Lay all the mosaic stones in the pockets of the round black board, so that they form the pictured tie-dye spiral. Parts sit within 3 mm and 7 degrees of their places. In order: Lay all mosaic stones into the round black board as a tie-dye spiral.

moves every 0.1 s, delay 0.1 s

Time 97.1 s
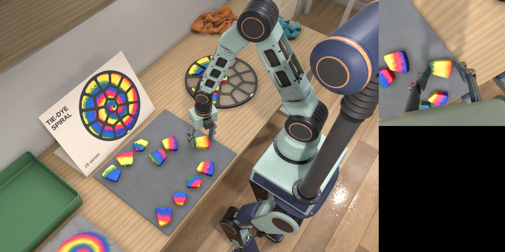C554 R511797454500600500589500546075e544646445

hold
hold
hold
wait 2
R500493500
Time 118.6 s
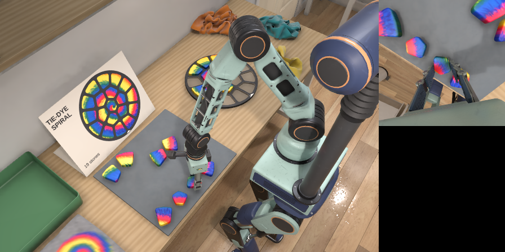C554 R504796408500600500475500597048e537647427

R500493500
R500486500500501500500
R501483502500503500500
R501483506500506500500
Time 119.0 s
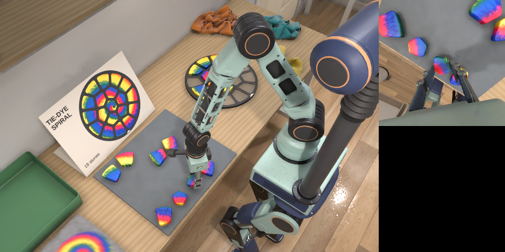C554 R504792408500600500476500597048e539645427

R503485514500512500500
R505489523500518500500
R507493534500522500500
R510496541500524499500
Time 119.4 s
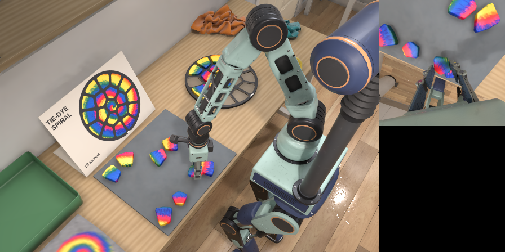C554 R506787416499600500497500600048e547641430

R513498547500526499500
R514499550500526500500
R515499551500525500500
R516500551501525500500
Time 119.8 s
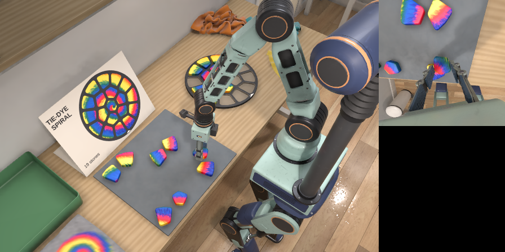C554 R511786434500600500530500595048e553639436

R517500551501525500500
R518500551501525500500
R518499551501526500500
R519500550501526499500
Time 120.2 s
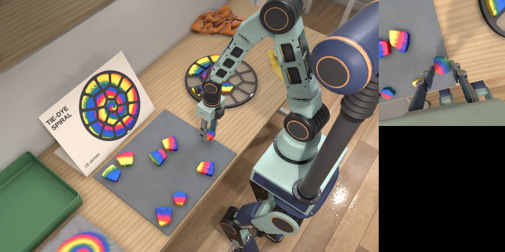C554 R518786456500600499564501577048e558639443

R519500549501525499500
R520500551501525500500
R520500550500525500500
R520500549500525500500
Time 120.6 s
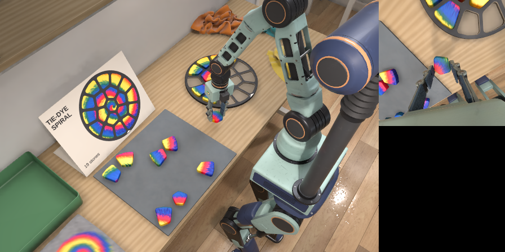C554 R528786481500600499591501542048e562640451

R520500549501525499500e507507520
R520500550501526499500e506508520
R521500550501526500500
R520500550501525500500
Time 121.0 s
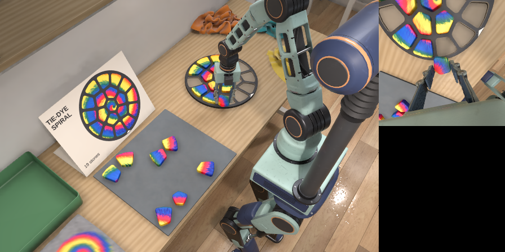C554 R537786502500600499600500505048e565644460

R520500550501525500500
R519501549501525500500
R518501547501525500500
R517502543501525499500
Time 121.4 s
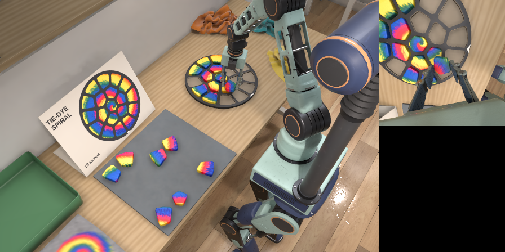C554 R544786521500600499596500472048e566649470

R514504537501524499500
R510506530501522500500
R507507522501518500500
R505506514501514500500
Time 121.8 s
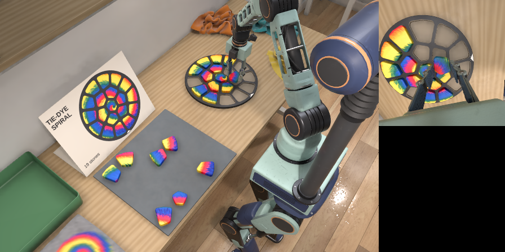C554 R551788539500600499577499436048e565656478

R503504508501509500500
R502503505501504500500
hold
hold
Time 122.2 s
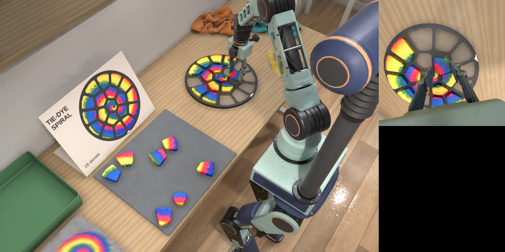C554 R552790542500600500569500428048e564659480

hold
hold
R500500500
hold
R500500500500501500500
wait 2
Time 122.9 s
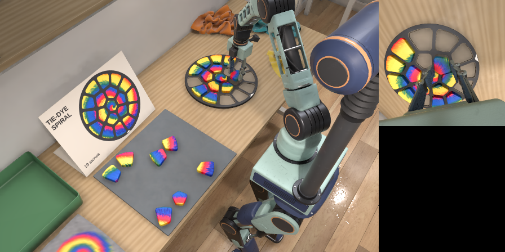C554 R552790542500600500569500427048e564659480

R501505499
R501510499500501500500
R501512499
R500510500
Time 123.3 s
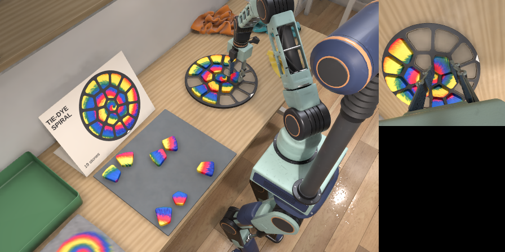C554 R552793542500600500568500427048e564660481

R500507500
R500505500
R500504500
R500503500
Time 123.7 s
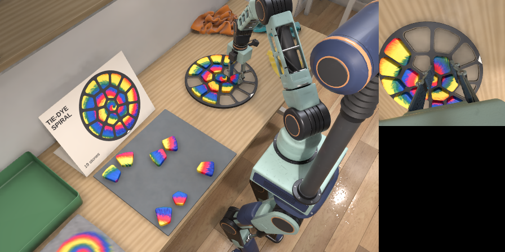C554 R552796542500600500568500427048e563662483

hold
R500501500500500500507
hold
hold
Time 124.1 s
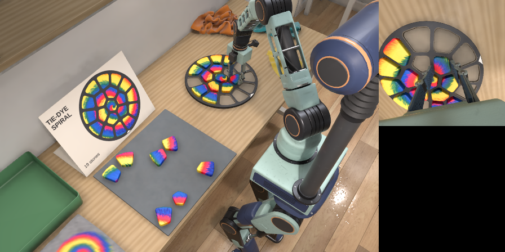C554 R552797542500600500568500427055e563663483

hold
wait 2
R500493500
R500487499
R499484497500499500500
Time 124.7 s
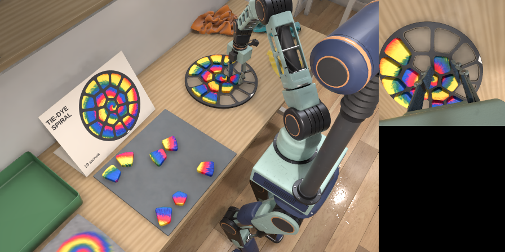C554 R552795542500600500568500427055e563662483

R498484495500497500508
R495486488500495500500
R491488478500493500500
R486491468500491500500
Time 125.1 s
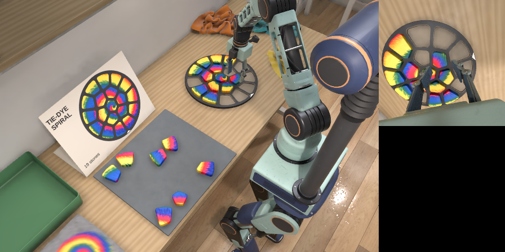C554 R551788538500600500572500431063e564657478

R484494461499490500500
R482497455499489500500
R481499453500489500500
R480499452500490500500
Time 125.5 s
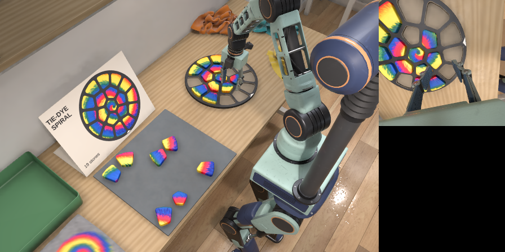C554 R544786520499600500582501443063e563650468

R480500451499490499500e497488478
R481500452499490499500e497490479
R480500451499489500500
R480499450499489500500
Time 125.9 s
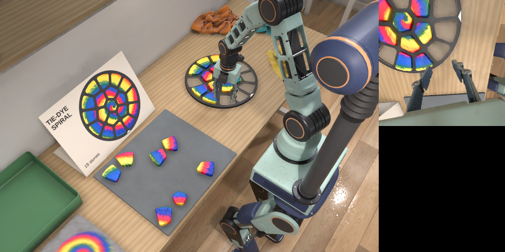C554 R535786499500600501590500456063e561644458

R480500451499490500500
R480500453499490500500
R480500452499490500500
R480500451499489500500
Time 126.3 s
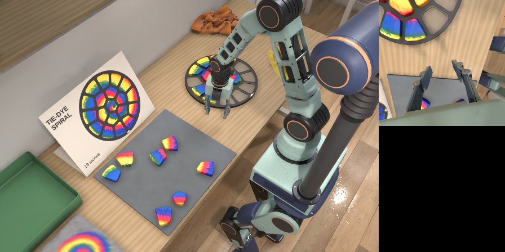C554 R527786480500600501595500469063e558641448

R480500452499489501500
R480500452499490501500
R481500452500490500500
R480500451500490500500
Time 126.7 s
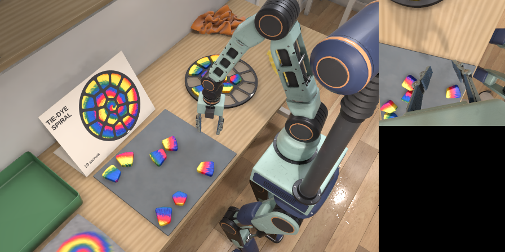C554 R518786457500600500599500487063e554639438

R480500451499490500500
R480500452499489500500
R480500452499489500500
R480500451499490500500
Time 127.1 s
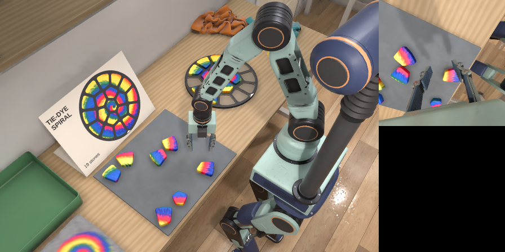C554 R509786435500600501600500503063e550639428

R480500451499490500500
R480500451499489501500
R480500452499489501500e489506485
R482502455499490500500
